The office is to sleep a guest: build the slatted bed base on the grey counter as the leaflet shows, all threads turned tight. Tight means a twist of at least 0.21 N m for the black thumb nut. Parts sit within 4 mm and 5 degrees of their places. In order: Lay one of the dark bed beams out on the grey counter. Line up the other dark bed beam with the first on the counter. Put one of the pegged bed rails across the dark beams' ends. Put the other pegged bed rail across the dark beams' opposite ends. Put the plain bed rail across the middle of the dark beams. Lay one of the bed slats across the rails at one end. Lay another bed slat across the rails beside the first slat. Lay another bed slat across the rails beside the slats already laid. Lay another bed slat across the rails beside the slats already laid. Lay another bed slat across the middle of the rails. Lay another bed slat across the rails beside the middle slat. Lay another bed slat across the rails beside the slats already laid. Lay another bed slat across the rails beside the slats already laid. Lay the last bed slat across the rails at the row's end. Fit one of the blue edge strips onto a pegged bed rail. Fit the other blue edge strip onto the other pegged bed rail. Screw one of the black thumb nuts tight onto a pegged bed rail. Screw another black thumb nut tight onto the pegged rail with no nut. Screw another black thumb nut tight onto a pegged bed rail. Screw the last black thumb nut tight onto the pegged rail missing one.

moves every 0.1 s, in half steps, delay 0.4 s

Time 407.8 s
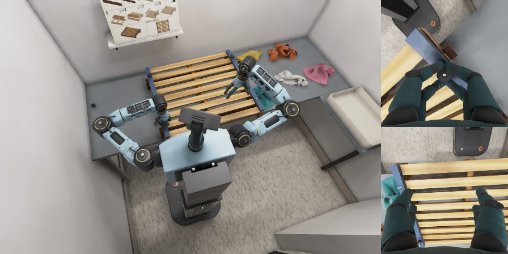C562 R574730435500600500404500473112t519434631i519566631m481566631r481434631e626704387 L464769405500600500408500539000t519507630i519492630m481493630r481508630e397718367

L497498496502644500500t499500500i500501499r500500501
L497498496500644500500t500501500i500500499m500498501r500501500
L497498496500644500500t500504500i500497500m500495501r500504500
L500500498500620500500t500507500i500493500m500491501r500507500
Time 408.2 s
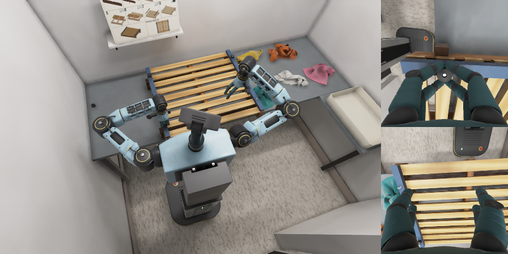C562 R574730435500600500404500473112t519434631i519566631m481566631r481434631e626704387 L464769405500600500474500597000t519508630i519492631m481493630r481508630e397718367

L500502498500578500500t500508501i500492501m500491501r500507500
L500504498500514500500t500507501m500492501
L500502498500446500500m500496500e498494500
L500500498500394500500t500501500m500499500
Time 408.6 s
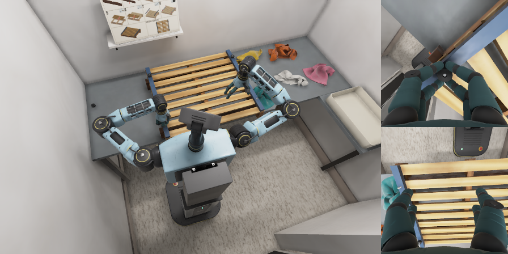C562 R574730435500600500404500473112t519434631i519566631m481566631r481434631e626704387 L464769405500600500552500586003t519509630i519491630m481492630r481510631e397718367

L500500498502366500500
L500500498502356500500t500499500
L500500498500354500500
L500500498500354500500
